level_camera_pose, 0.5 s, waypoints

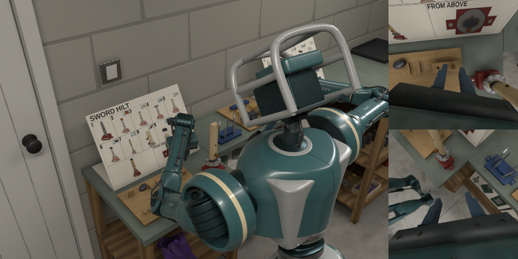R 259 784 1221, -47 88 -7, -15 0 99, 55. L -65 877 1145, -11 95 28, 94 1 34, 28. Base. Camera 1791, -1 55 84, 100 1 0
R565696555453588493485500599055 L484719536489595528594501534028 B500500500

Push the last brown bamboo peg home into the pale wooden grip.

L484728537
